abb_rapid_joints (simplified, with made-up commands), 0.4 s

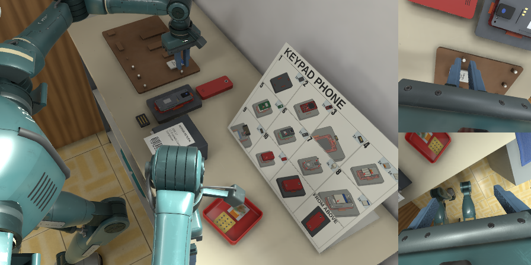R joints 94 45 -64 115 -74 115 -106, 374 -182 220, 0 0 -100, 0 -100 0, 110. L joints 87 66 -86 86 89 -91 -52, 482 422 58, 0 -1 -100, -95 -31 0, 16. Torso joints 255. Base. Camera 348 -430 841, 13 58 -80, 98 -21 0
T_ROB_R: MoveAbsJ [94.1,45.0,-63.6,114.5,-74.0,115.1,-106.2], v10, fine, tool0;
T_ROB_R: g_MoveTo 110.0;
T_ROB_L: MoveAbsJ [86.5,66.2,-86.0,85.8,89.0,-90.7,-52.5], v10, fine, tool0;
T_ROB_L: g_MoveTo 15.7;
Set_torso [254.9];
Set_base [0.0,0.0,0.0];

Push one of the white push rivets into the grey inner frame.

T_ROB_L: MoveAbsJ [85.3,66.2,-86.3,85.5,88.1,-89.2,-54.2], v30, fine, tool0;
